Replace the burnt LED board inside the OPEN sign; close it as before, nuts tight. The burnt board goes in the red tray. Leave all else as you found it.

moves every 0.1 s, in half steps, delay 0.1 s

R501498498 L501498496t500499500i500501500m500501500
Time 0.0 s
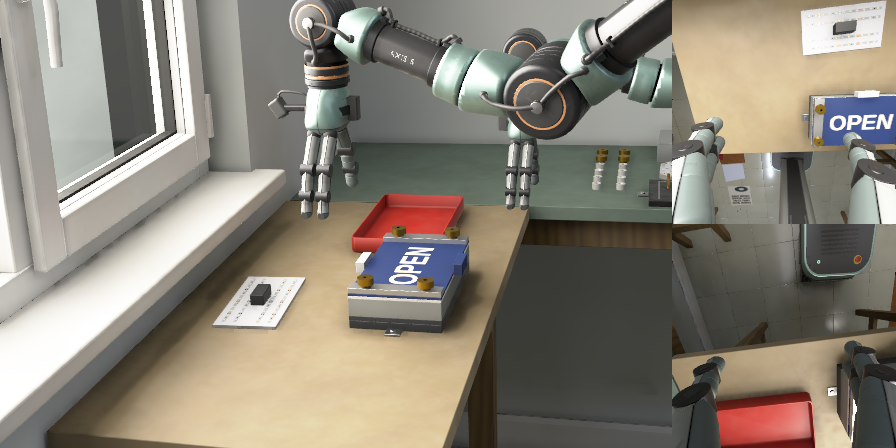C517 R576630707500600500464500407126t500425646i512574647m488574647e650584681 L495600615500600500536500593126t500575645i512426647m488426647e562561578

R507484511 L502502477500516500500t500491500i500509500m500509500
R513462530 L499506447500538500500t500488500i500512500m500512500
R516450539 L498510415500562500500t500489500i500511500m500511500
R517452538 L499514392500582500500t500491500i500511500m500511500
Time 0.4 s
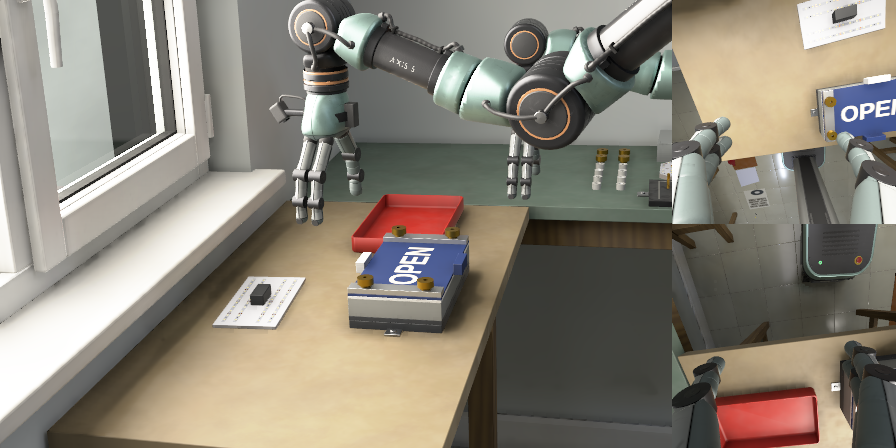C517 R577625712500600500464500407126t500425646i512574647m488574647e652582686 L494601608500600499553500585113t500566646i512436647m488436647e563564576

R512464525 L497516380500590500500t500493500i500511500m500511500
L496518378500592500500t500494500i500511500m500511500
L496520376500594500500t500494500i500511500m500511500
L496518376500594500500t500494500i500511500m500511500
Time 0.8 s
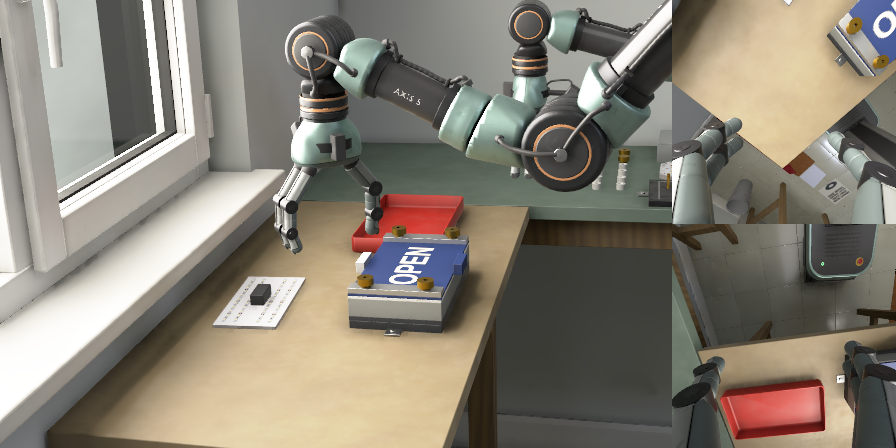C517 R579620716500600500464500407126t500425646i512574647m488574647e654577694 L493605583500600500594500533092t500557646i512448647m488448647e563573559

R503498499 L496516378500594500500t500493500i500511500m500511500
L498516379500594500500t500492500i500511500m500511500
L504518385500594500500t500491500i500512500m500512500
L511520389498598499500t500491500i500512500m500512500
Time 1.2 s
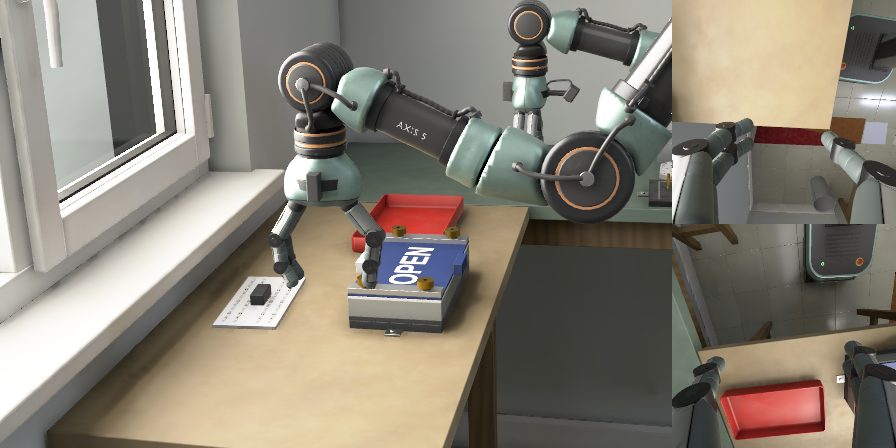C517 R579620716500600500464500407126t500425646i512574647m488574647e654577694 L492609556500600500593500464072t500549646i512460647m488460647e563576535

L523524402498600499500t500491500i500512500m500512500
L537526418500604500500t500491500i500506500m500506500
L547528432500604500500t500489500i500506500m500506500
L551528437500602500500t500488500i500504500m500504500
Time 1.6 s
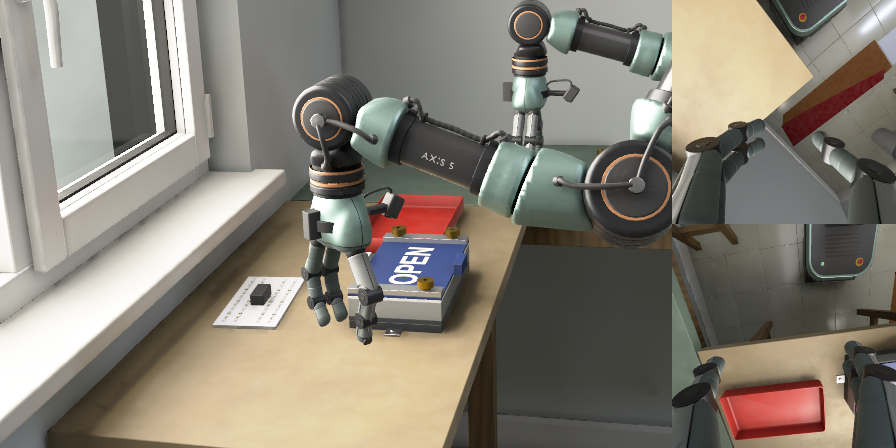C517 R579620716500600500464500407126t500425646i512574647m488574647e654577694 L497615536500600500542500409050t500539646i512472647m488472647e569575513

L551530437500602500500t500495500i500502500m500502500
L552530435500604500500t500491498i500509498m500509498
L552530435500604500500t500495500i500501500m500501500
L551530437500602500500t500490497i500506498m500506498
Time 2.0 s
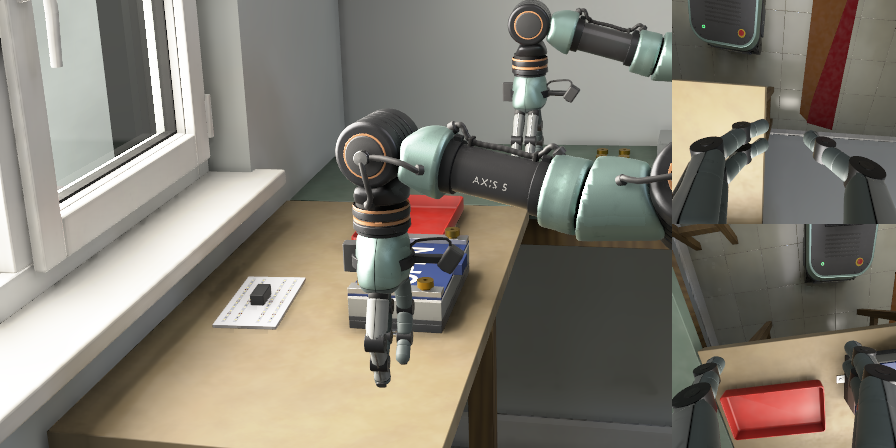C517 R579620716500600500464500407126t500425646i512574647m488574647e654577694 L508622522500600500466500406034t500528645i512477646m488477646e580571493

L547526444500592500500t500499500i500497500m500497500
L537520456500574500500
L524512472500548500500
Lt500501501i500498501m500498501
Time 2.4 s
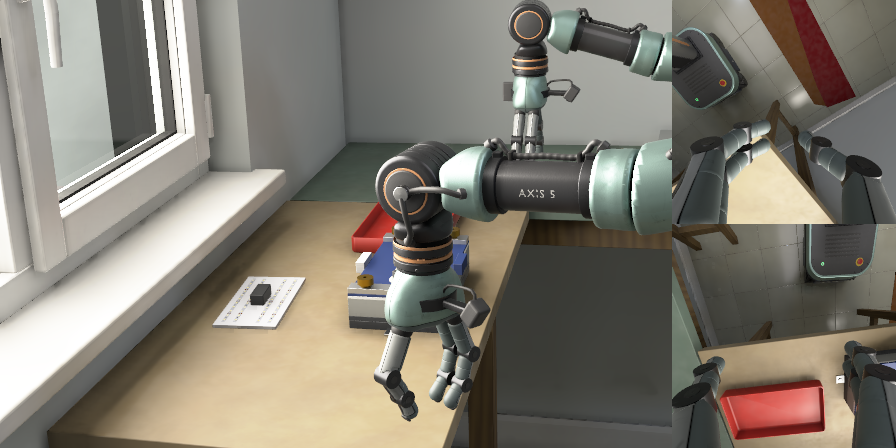C517 R579620716500600500464500407126t500425646i512574647m488574647e654577694 L517628511500600500417500444031t500525645i512477646m488477646e588560478

L503498499500504500500
hold
hold
hold
hold
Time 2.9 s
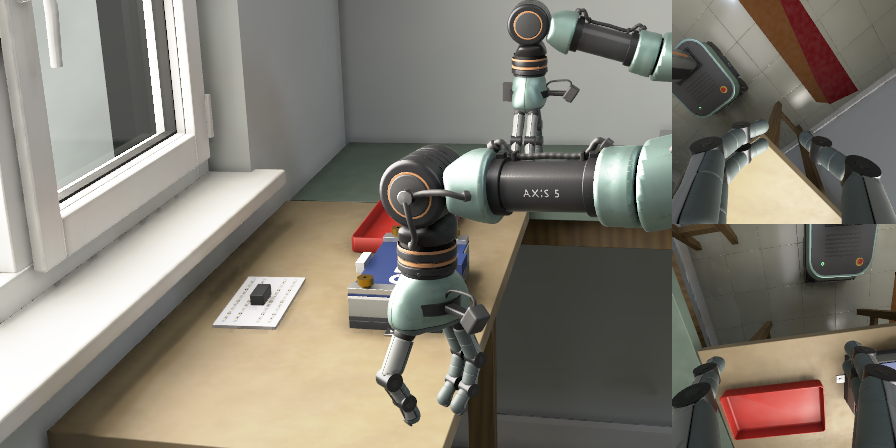C517 R579620716500600500464500407126t500425646i512574647m488574647e654577694 L517628510500600500414500448033t500525646i512475647m488475647e588558476

R504496499 L504496499
hold
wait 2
B501498500
B502492501
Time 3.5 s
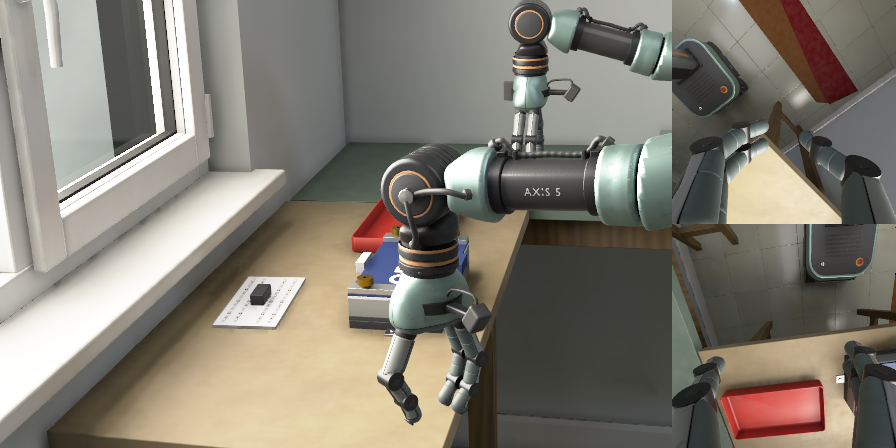C517 R580619716500600500464500407126t500425646i512574647m488574647e654577694 L518628510500600500415500448033t500525646i512475647m488475647e588557476

B505484502
B508476502
B510469503
B512462504
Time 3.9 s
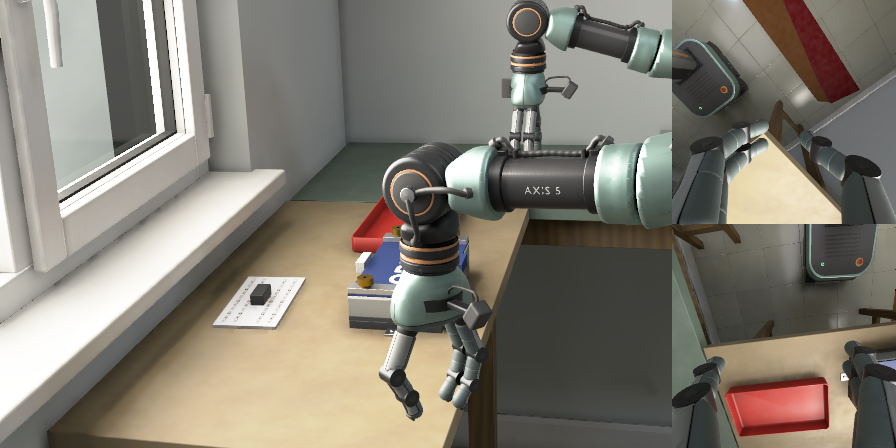C517 R579619721500600500465501406126t500425646i512574647m488574647e654577700 L518628515500600500415500448033t500525646i512475647m488475647e589557482

R503500503 B515455505
B517449505
B518445505
B519442505
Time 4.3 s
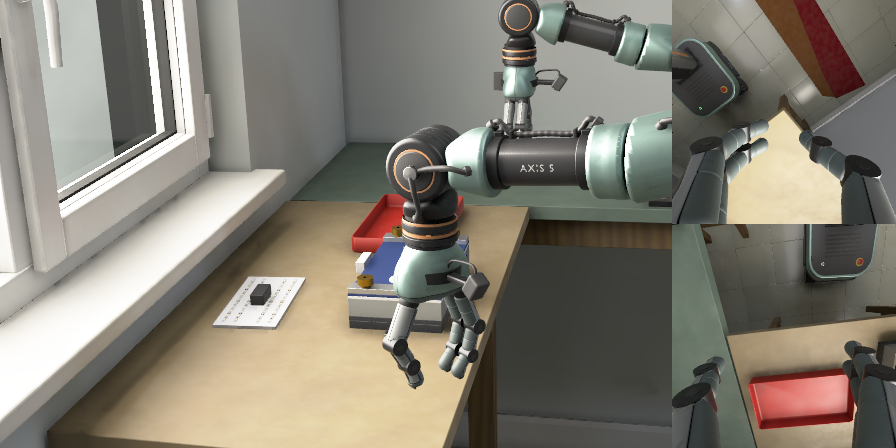C517 R578619741500600500466500406126t500425646i512574647m488574647e653577721 L520628534500600500416500447033t500525646i512475647m488475647e592557502

B520439506
B521436507
B522434507
B522432507
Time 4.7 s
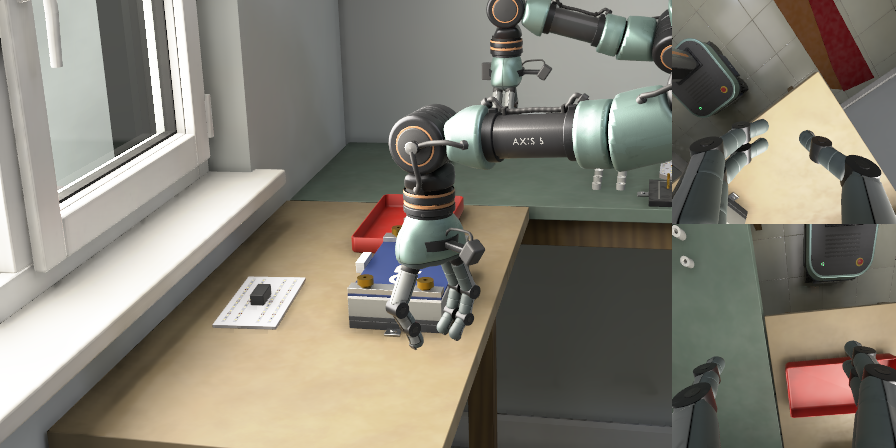C517 R577619768500600500468500405126t500425646i512574647m488574647e652577749 L522628560500600500416500445033t500525646i512475647m488475647e594557528

B522433506
B522434506
B521436506
B519440506
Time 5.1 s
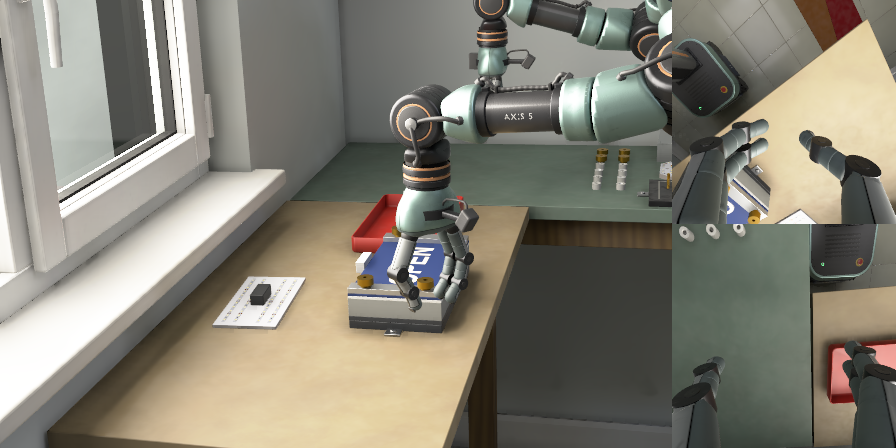C517 R575619798500600500470500405126t500425646i512574647m488574647e650577780 L524628589500600500418500443033t500525646i512475647m488475647e597557558

B518443506
B517448506
B516454505
B514460504
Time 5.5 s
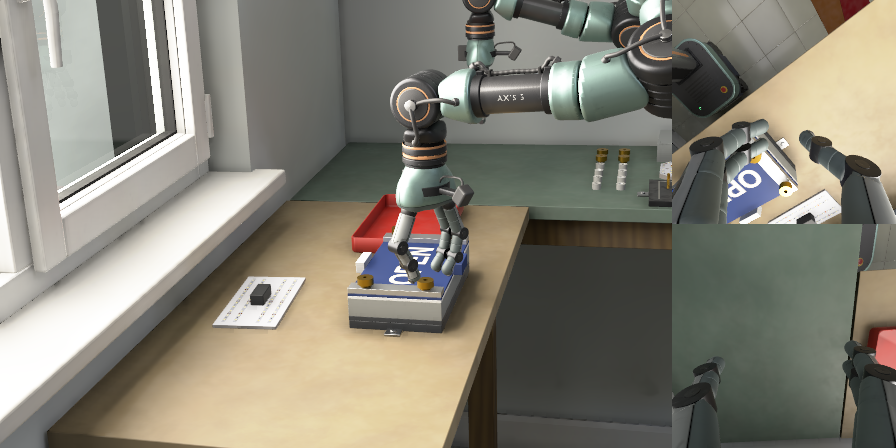C517 R572620823500600500472500404126t500425646i512574647m488574647e648577806 L526627613500600500419500442033t500525646i512475647m488475647e599557584

B511468503
B508474502
B506481502
B503489501
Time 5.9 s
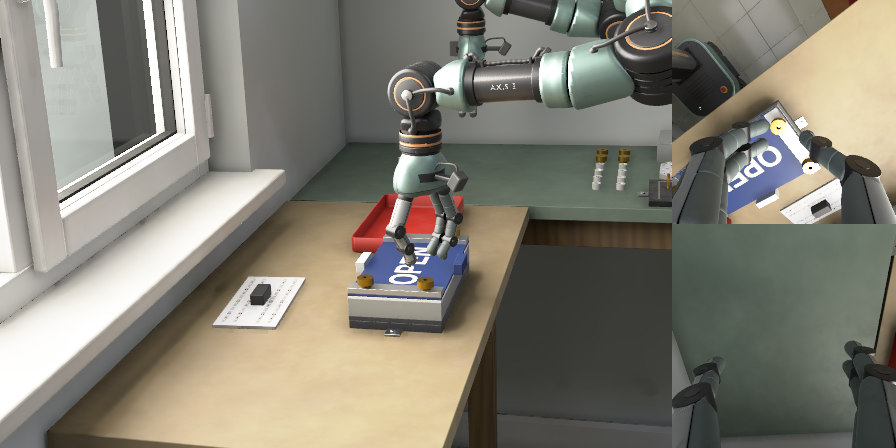C517 R570620838500600500472500404126t500425646i512574647m488574647e647577822 L526628628500600500419500441033t500525646i512475647m488475647e599557599

hold
hold
hold
hold
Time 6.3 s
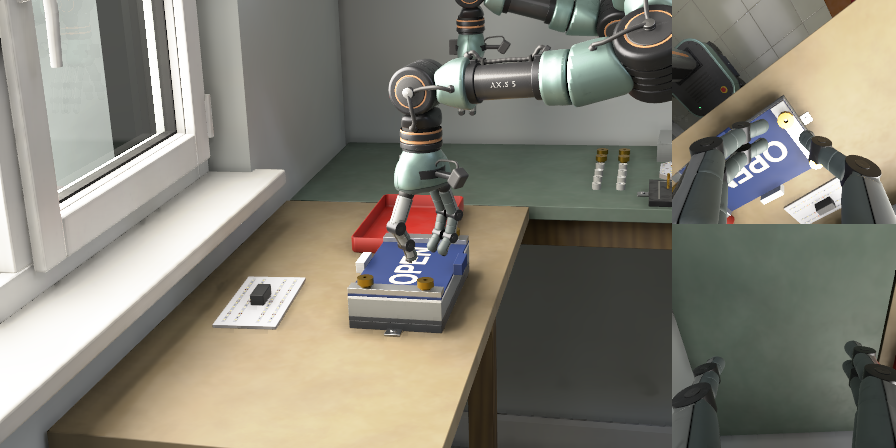C517 R570619841500600500473500404126t500425646i512574647m488574647e647577825 L526628630500600500419500441033t500525646i512475647m488475647e600557602

hold
hold
hold
hold
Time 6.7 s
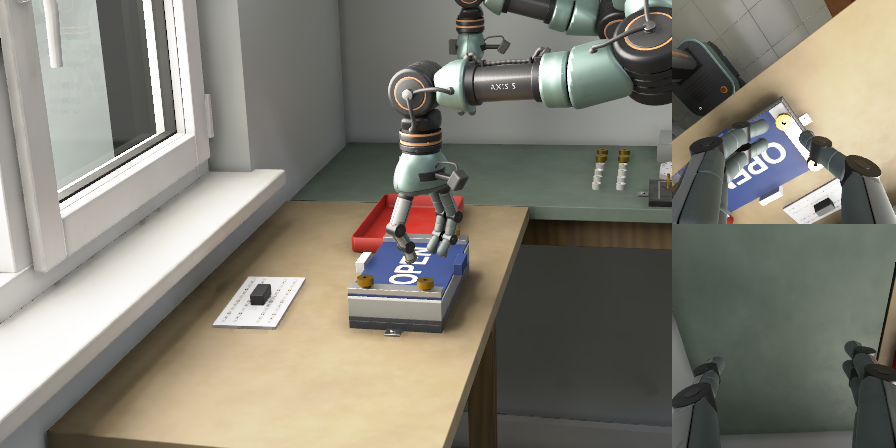C517 R570619840500600500473500404126t500425646i512574647m488574647e646577825 L526628630500600500419500441033t500525646i512475647m488475647e600557602

hold
L501512498
L501524498
L503528499
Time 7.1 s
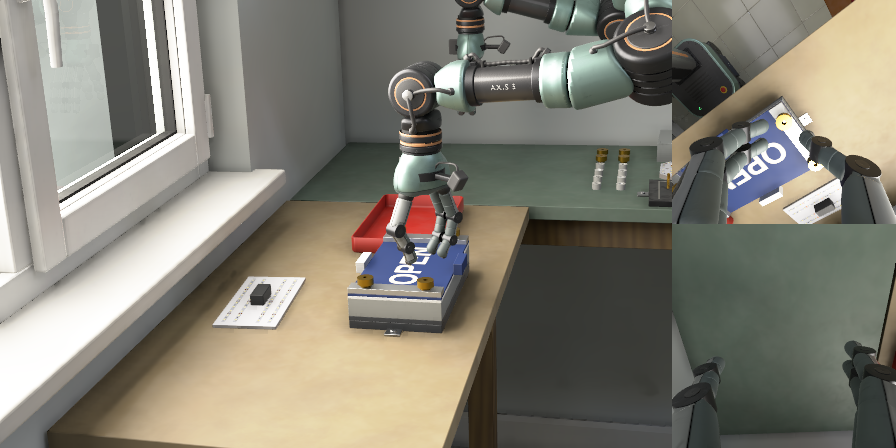C517 R570619840500600500473500404126t500425646i512574647m488574647e646577825 L526629630500600500419500441033t500525646i512475647m488475647e600558603

L501528498
L501524498
L503524499
L504518499
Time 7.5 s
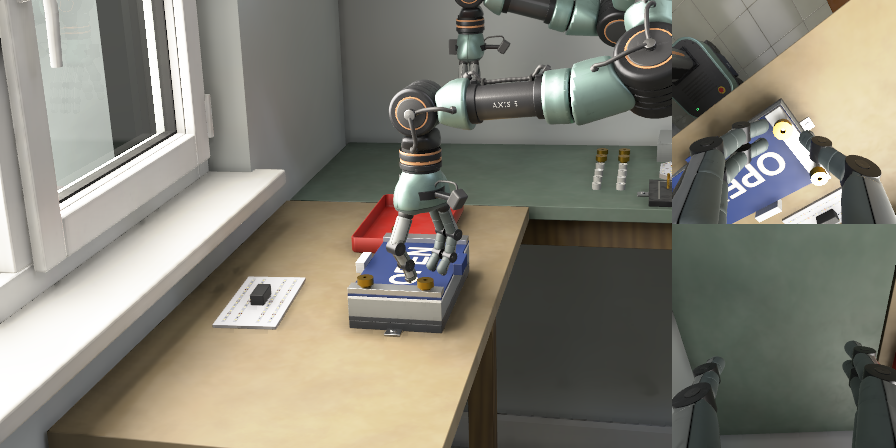C517 R570619840500600500473500404126t500425646i512574647m488574647e646577825 L525635629500600500419500441033t500525646i512475647m488475647e601563606

L502510501
hold
L502500501
hold
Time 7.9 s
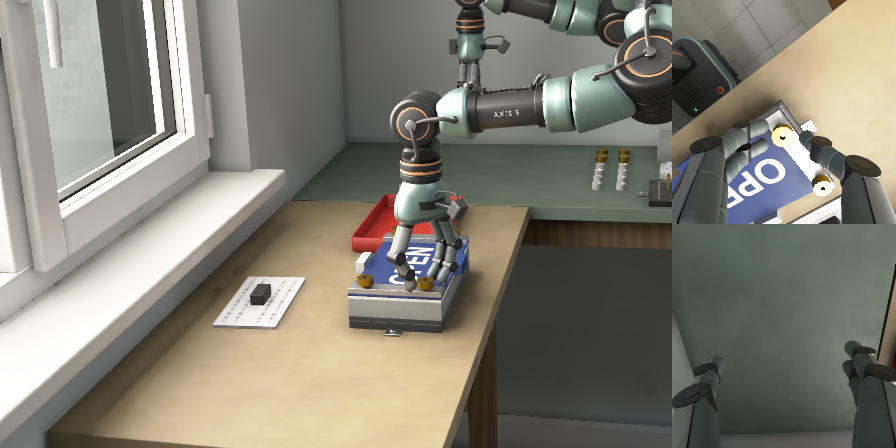C517 R570619840500600500473500404126t500425646i512574647m488574647e646577825 L526638629500600500419500441033t500525646i512475647m488475647e601565608

hold
L503498499500498500500t500495500i500504500m500504500
L504500499i500505500m500505500
L504500499500496500500t500495500i500505500m500505500
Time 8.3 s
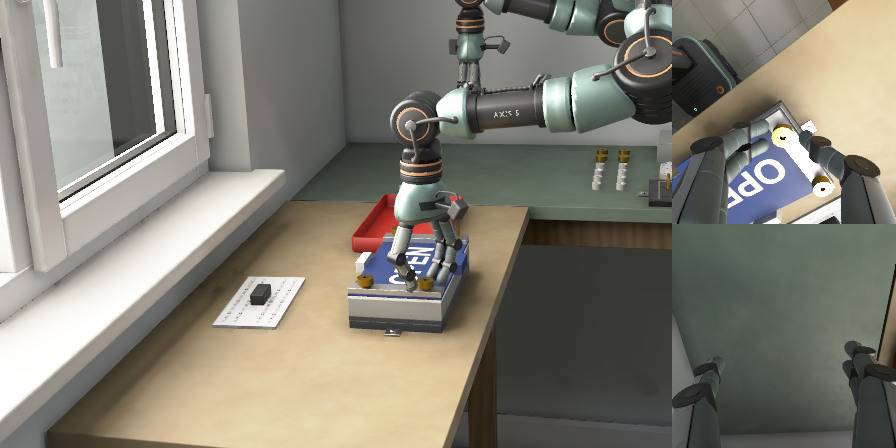C517 R570619840500600500473500404126t500425646i512574647m488574647e646577825 L526638629500600500420500440027t500522646i512478647m488478647e601565608

Lt500495500i500505500m500505500
L502498501500496500500t500495500i500505500m500505500
L502498501500490500500t500499500i500505500m500505500
L502498501500452500500i500505500m500505500
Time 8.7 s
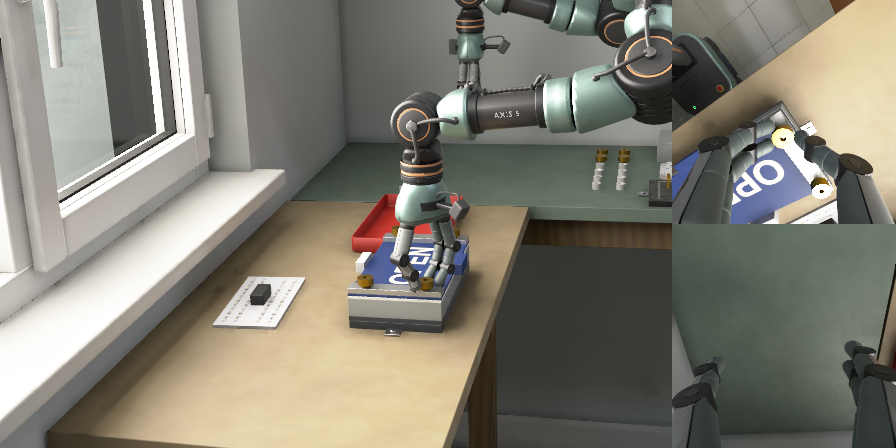C517 R570619840500600500473500404126t500425646i512574647m488574647e646577825 L526639629500600500422500438020t500519646i512482647m488482647e601565608

L502498501500412500500i500505500m500501500
L502498501500394500500t500494498i500502499m500503499
L500498500500390500500t500487495i500507497m500508497
L500498500500390500500t500480492i500511495m500514494
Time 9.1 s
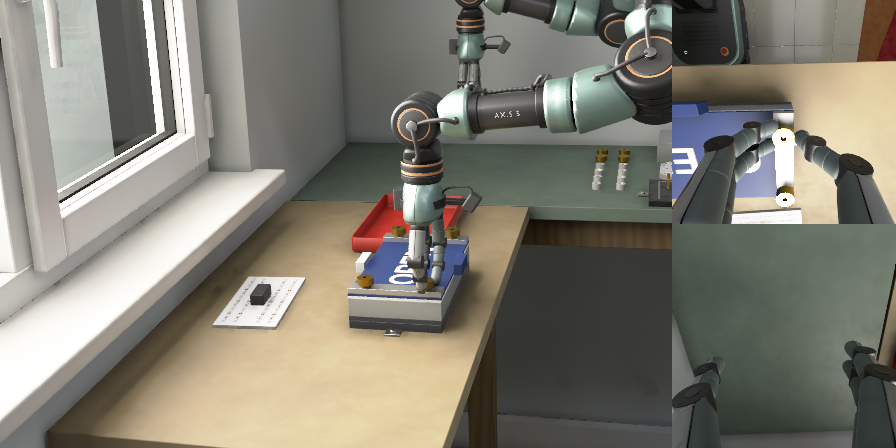C517 R570619840500600500473500404126t500425646i512574647m488574647e646577825 L526639629500600500484500401017t500518646i512485647m488484647e601566609

L502498501502388501500t500484494i500511496m500512495
L502496501500390500500t500484493i500512495m500513495
L500496500500390500500t500483493i500513495m500513495
L500498500500390500500m500514495
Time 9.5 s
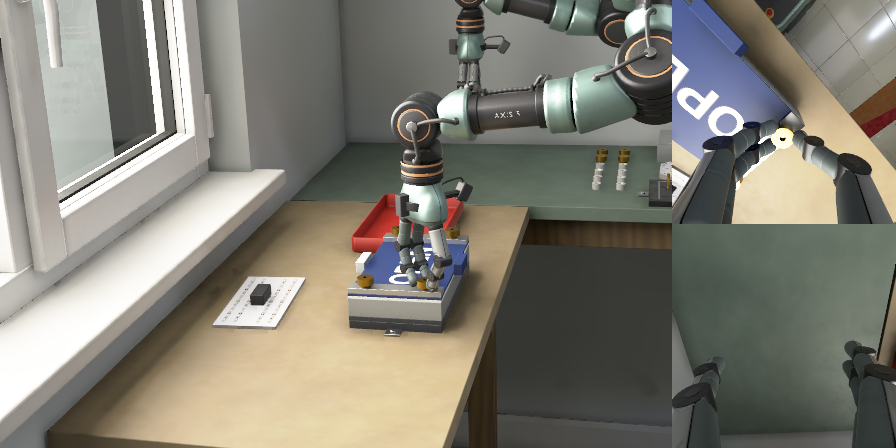C517 R570619840500600500473500404126t500425646i512574647m488574647e646577825 L526639629500600500554500416015t500517645i512486646m488485646e601565608

L500496500500390500500t500481491i500514494m500514494
L500496500500390500500t500479490i500515493m500516493
L500498500500390500500
L501498498500388500500
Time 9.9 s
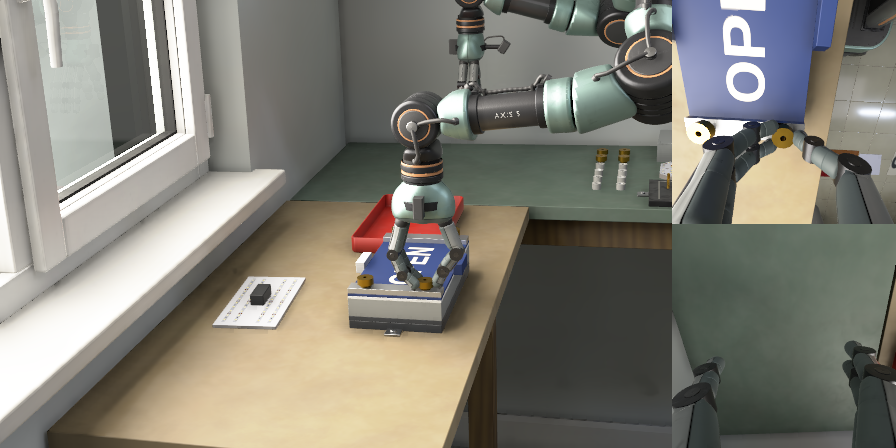C517 R570619840500600500473500404126t500425646i512574647m488574647e646577825 L526639630500600500600500493014t500517645i512486646m488485646e601566609

L501496498500388500500i500515494m500515494
L501496498500388500500
L501498498500388500500
L501498498500388500500
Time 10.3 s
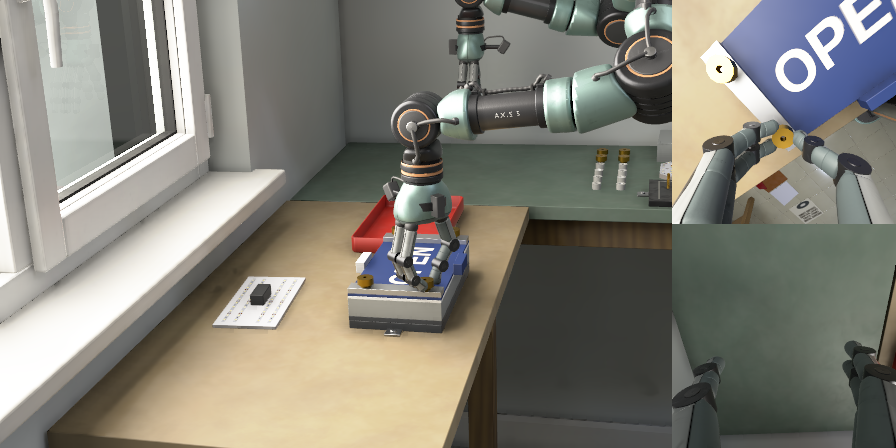C517 R570619840500600500473500404126t500425646i512574647m488574647e646577825 L526639630500600501571499570014t500517645i512486646m488485646e601565608

L501496498500400500500
L501498496500436500500
hold
L501496496498496499500
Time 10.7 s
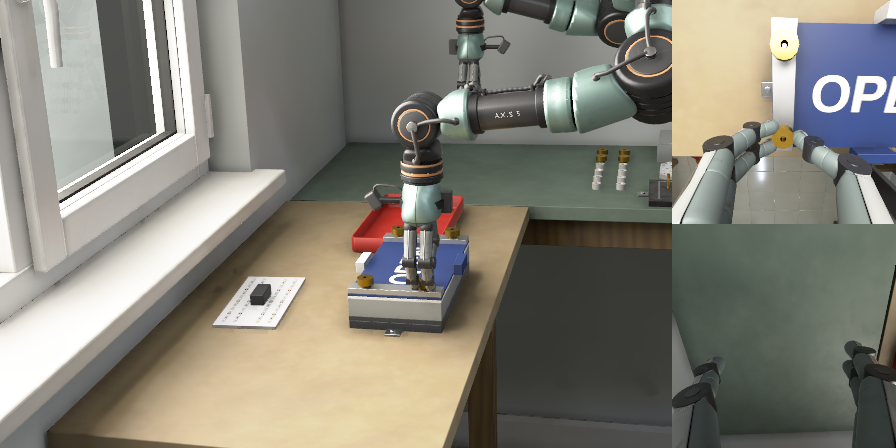C517 R570619840500600500473500404126t500425646i512574647m488574647e646577825 L526639630500600501530499595014t500517645i512486646m488485646e601565608

hold
hold
Lt500484494i500511496m500512496
L501498496500498500500t500494498i500504499m500504499
Lt500501500i500499500m500499500
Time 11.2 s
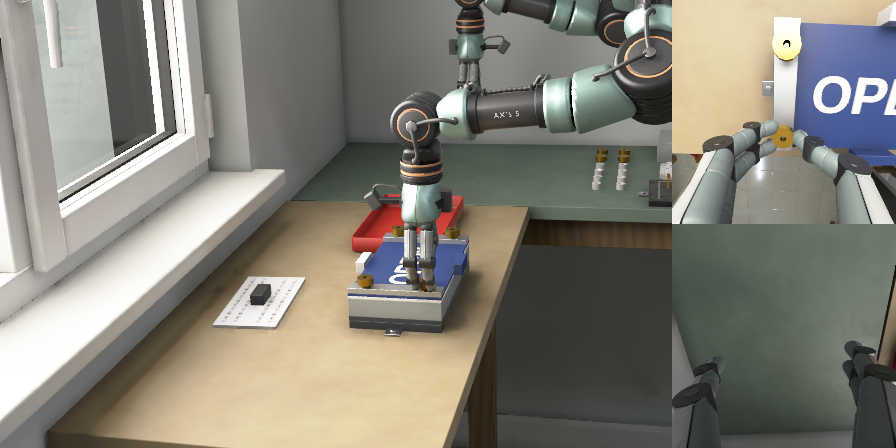C517 R570619841500600500473500404126t500425646i512574647m488574647e646577825 L526639630500600500529500596015t500518645i512486646m488485646e601566609

L508498496499498502500t500502500i500498500m500498500
L538498488t500503500i500496500m500497500
L563498477t500503500i500496500m500496500
L536498476t500502499
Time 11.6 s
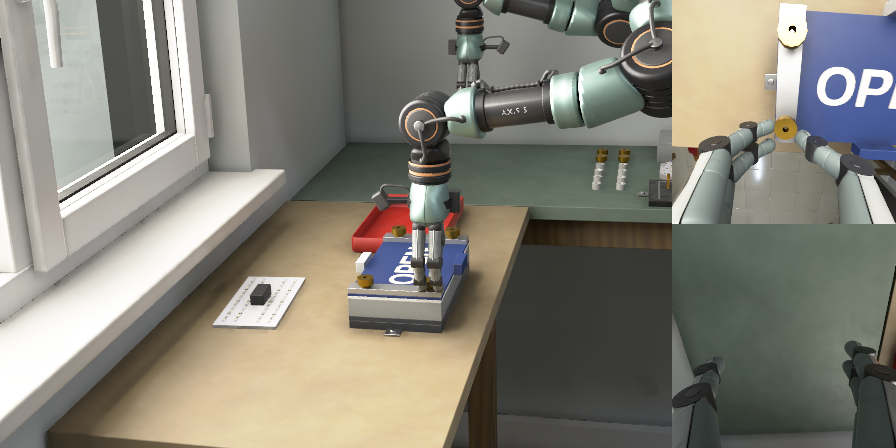C517 R570620840500600500473500404126t500425646i512574647m488574647e646577825 L530639628500600500527500596021t500521646i512482647m488483646e603563605

L481496483i500497500m500497500
L436498495m500498500
L414498515i500498500
L420496542t500497500m500499500
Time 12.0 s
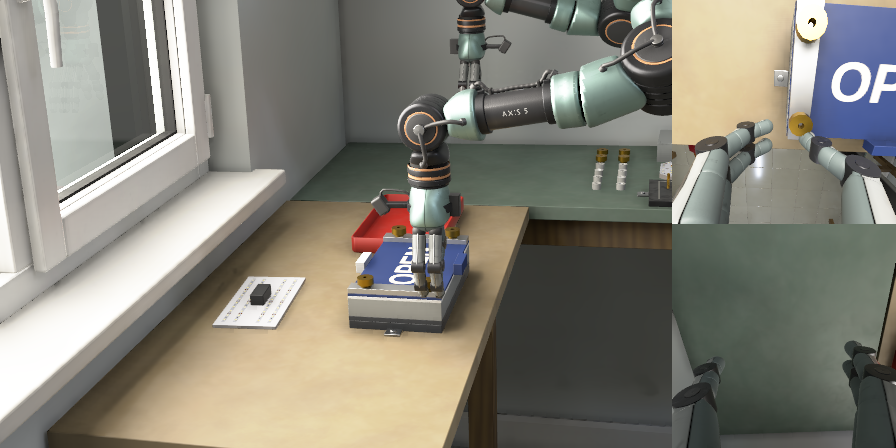C517 R571619840500600500473500404126t500425646i512574647m488574647e646577825 L527639625501600501527499596034t500530646i512480647m488480647e602562605

L453500549t500489499i500499500
L510500539t500496500
L557496513t500499500
L589496495
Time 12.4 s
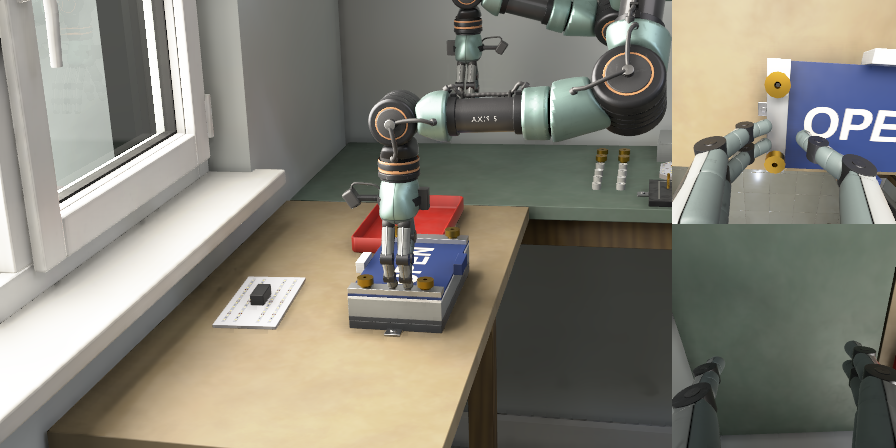C517 R569620841501600500473500404126t500425646i512574647m488574647e646577825 L520639634500600500528500596026t500522646i512479647m488479647e596571616

L596498485t500501500
L569498473m500510498
L530498464i500511498m500504499
L486498466i500504499m500501500
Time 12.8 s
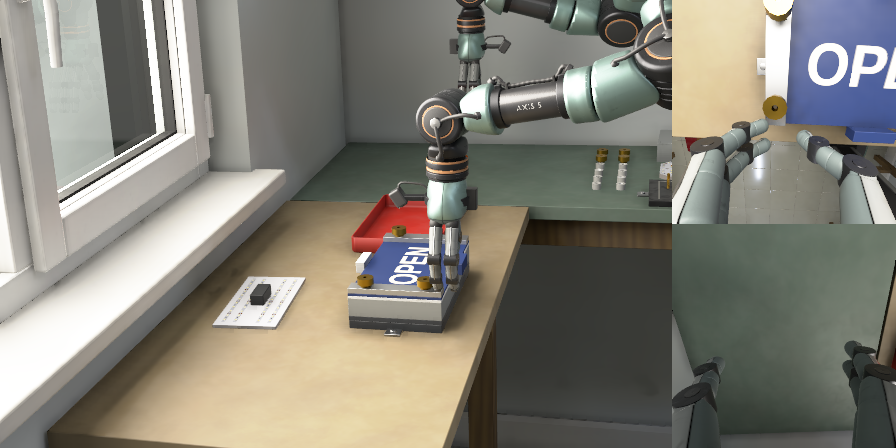C517 R571619840500600500473500404126t500425646i512574647m488574647e647577825 L535638629499600500528500596028t500523646i512476647m488478647e607559602

L460500476
L433500492
L418498512
L423494539
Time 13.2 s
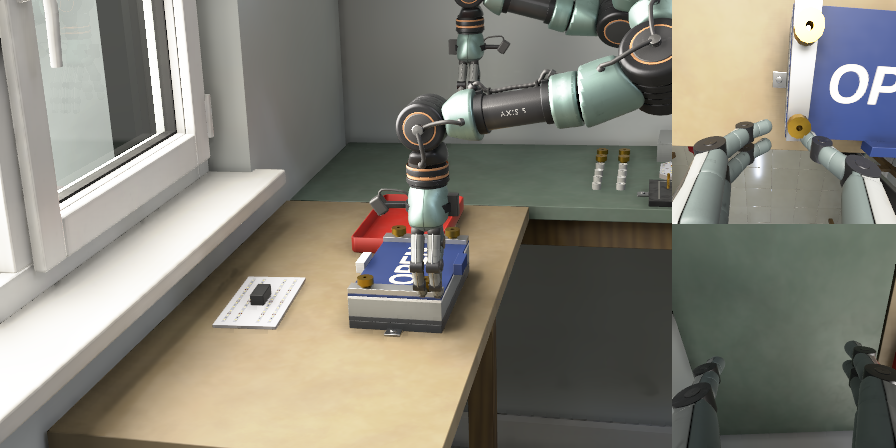C517 R570619840500600500473500404126t500425646i512574647m488574647e646577825 L526638626501600501528498596035t500532647i512479646m488479647e602561605

L460498550t500489498
L512500540t500496499
L556498515t500499500
L585496493
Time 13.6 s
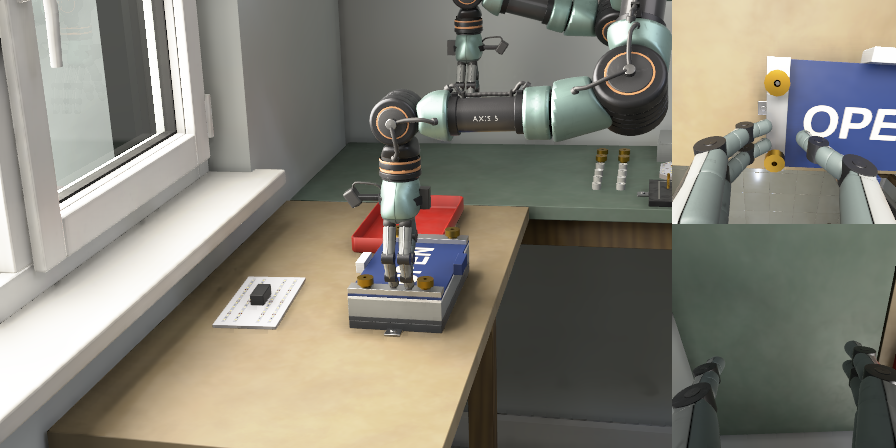C517 R569620841501600500473500404126t500425646i512574647m488574647e646577825 L520638634500600500528500596026t500522645i512479646m488478647e596571616

L597498483
L569498473i500501500m500510498
L530498464i500510498m500504499
L488496466m500501500
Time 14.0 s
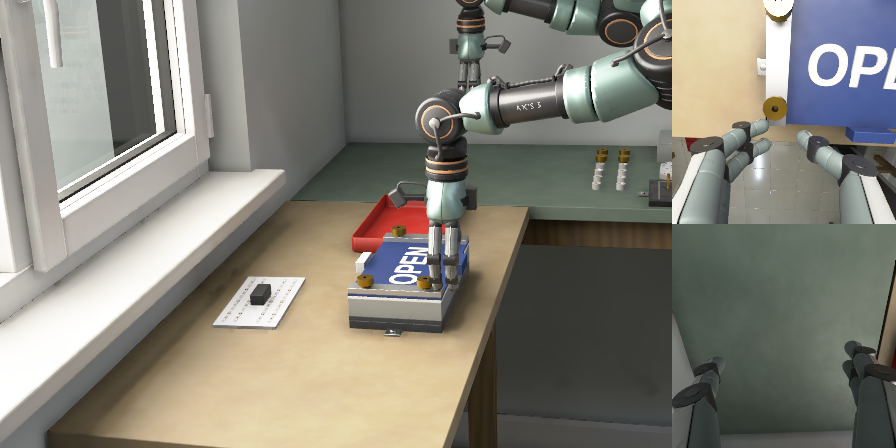C517 R571619840500600500473500404126t500425646i512574647m488574647e647577825 L535638629499600500528500596028t500522646i512477647m488478647e606559602

L460498476i500501500
L431500493
L418500510
L424494537499500504500
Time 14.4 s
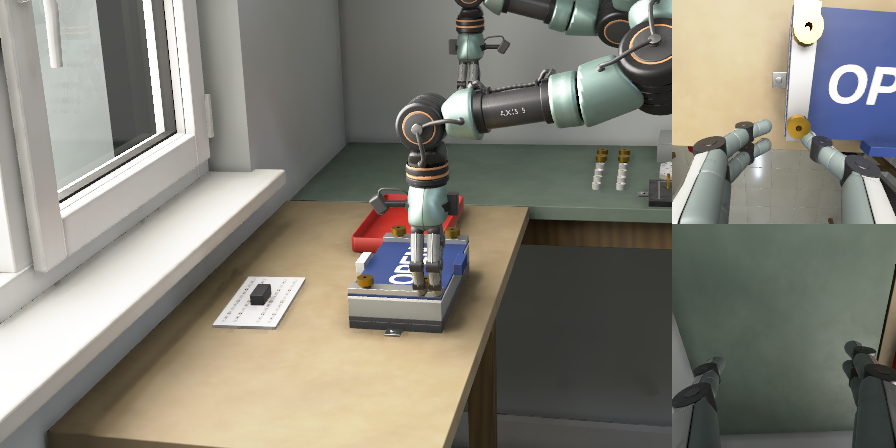C517 R570619840500600500473500404126t500425646i512574647m488574647e646577825 L526638626501600501528498596036t500531647i512479646m488479647e602561605

L460498550t500489498
L512500538t500496499
L556498515t500499500
L584496495
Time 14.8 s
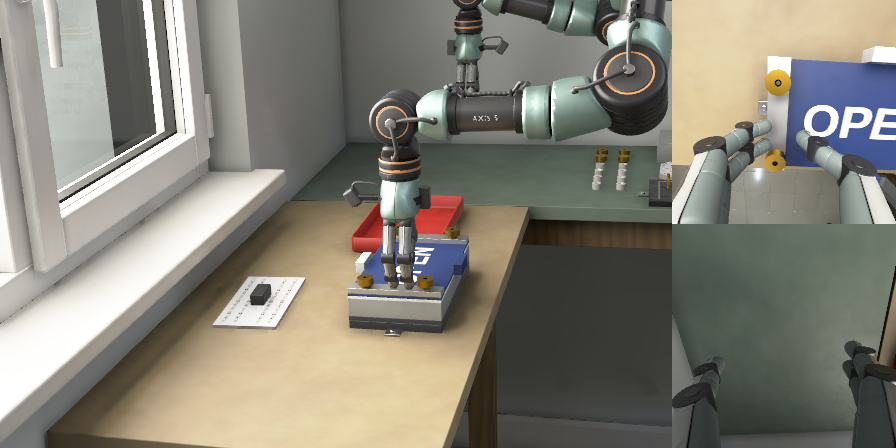C517 R569620841501600500473500404126t500425646i512574647m488574647e646577825 L520638634500600500528500596026t500522646i512479647m488478647e596571616

L597498483t500501500
L569498473m500511498
L527498465i500510498m500504499
L487498464i500504499m500501499
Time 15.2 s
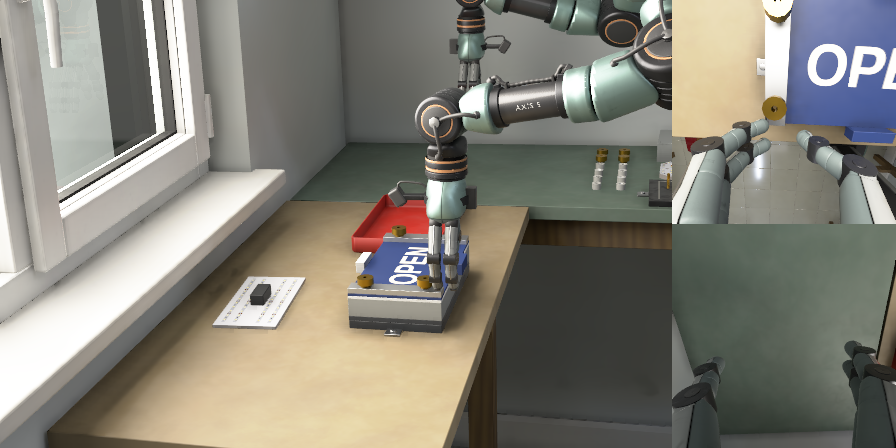C517 R571619840500600500473500404126t500425646i512574647m488574647e647577825 L535638629499600500528500596028t500523646i512477647m488479647e606559602

L460500476i500501500
L432500494m500499500
L418498512
L426494536t500495499
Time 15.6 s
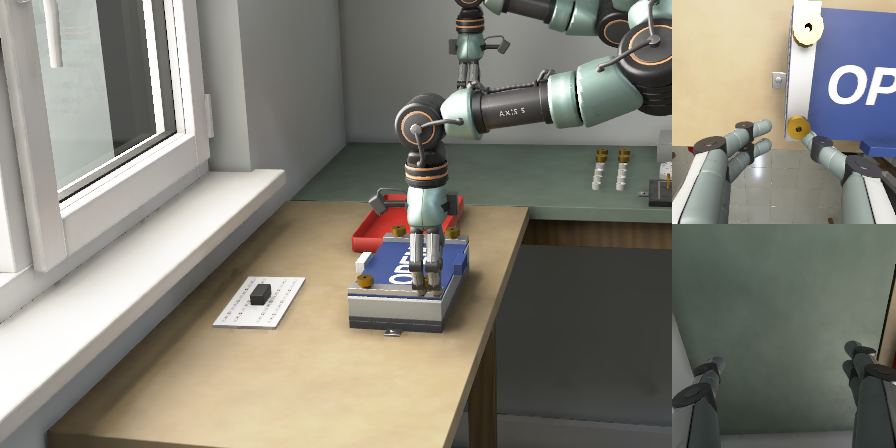C517 R570619840500600500473500404126t500425646i512574647m488574647e646577825 L525638626501600501528498596036t500531647i512479647m488479646e602562605

L455498550t500489498
L483500536t500496499
L500496513t500499500
hold
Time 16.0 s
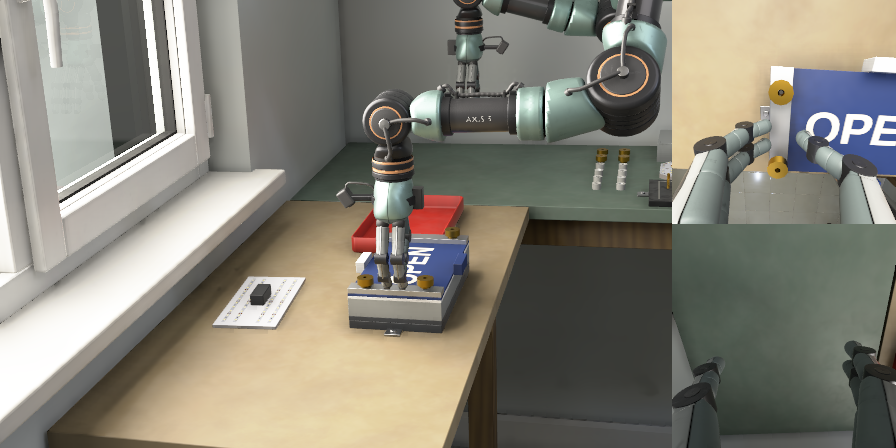C517 R570620841500600500473500404126t500425646i512574647m488574647e646577825 L516638634500600500528500596026t500522645i512478647m488479647e594572618

Lt500501500
L506500500
L529500502
L557500501
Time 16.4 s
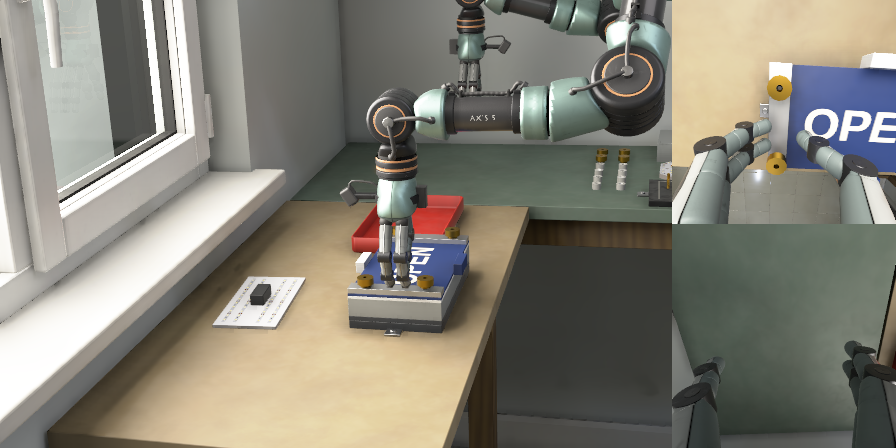C517 R570619840500600500473500404126t500425646i512574647m488574647e646577825 L518638634500600500528500596027t500523645i512478647m488479647e595572617

L580498494
L596500487
L569498473m500510498
L530498462i500511498m500504499
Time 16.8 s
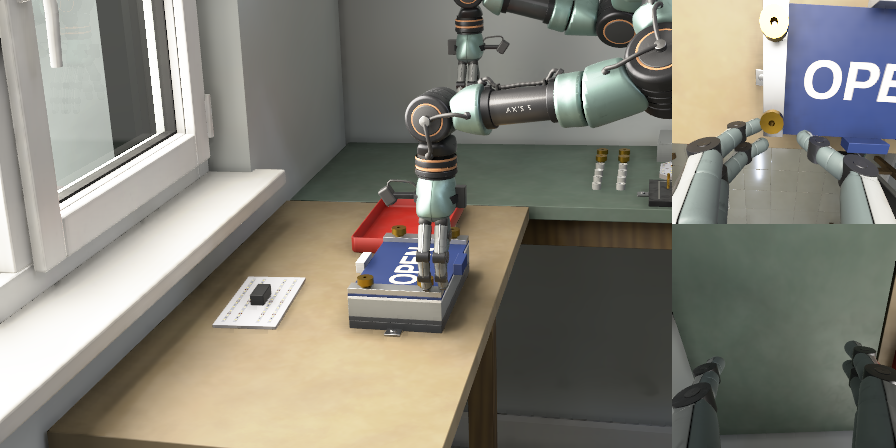C517 R570619840500600500473500404126t500425646i512574647m488574647e647577825 L533638631500600500528500596031t500523645i512472648m488477647e605563605

L489498464i500504499m500501500
L459500477
L431500493
L418498512
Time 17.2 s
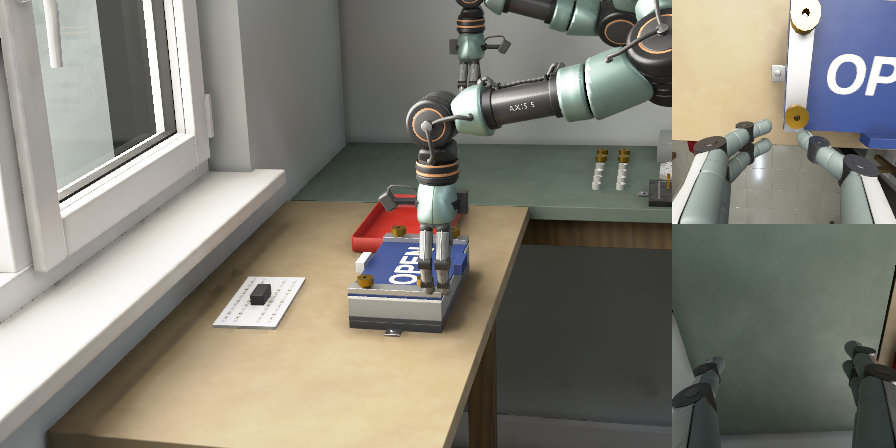C517 R570619840500600500473500404126t500425646i512574647m488574647e646577825 L529638625500600500528500596027t500523645i512479647m488479647e604558602

L426494538
L461500550t500489498
L513500536t500496500
L557496513t500499500
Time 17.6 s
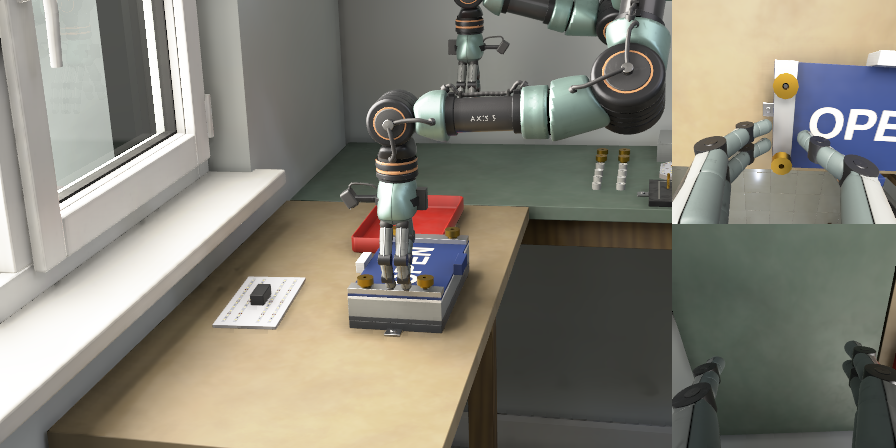C517 R570620841500600500473500404126t500425646i512574647m488574647e646577825 L517638634500600501528499596027t500522645i512479647m488479647e595570616

L587496494
L596500485
L569498473m500510498
L525498464i500509498m500504499
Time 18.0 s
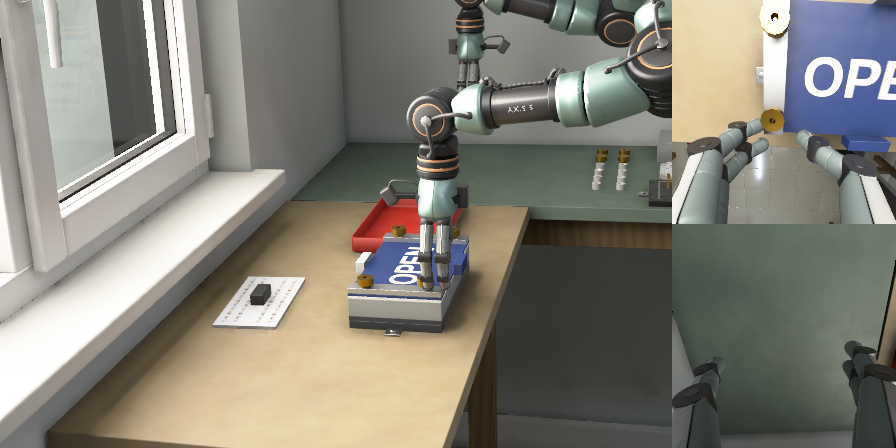C517 R570619840500600500473500404126t500425646i512574647m488574647e647577825 L535638630499600500528500596028t500522645i512476647m488478647e606559602

L486498466m500501500
L460500476i500501500
L433500492
L420498512
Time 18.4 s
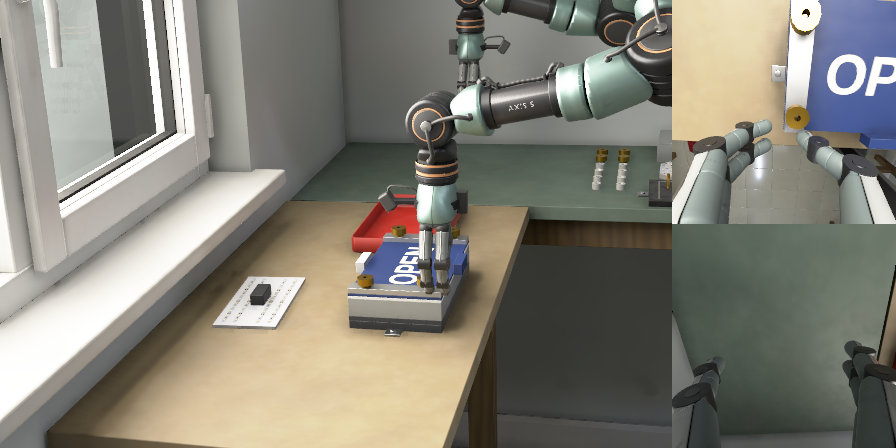C517 R570619840500600500473500404126t500425646i512574647m488574647e646577825 L528638625501600501528499596032t500528646i512479646m488479647e602561605

L426494536
L463500551t500490498
L512500540t500497499
L557498513
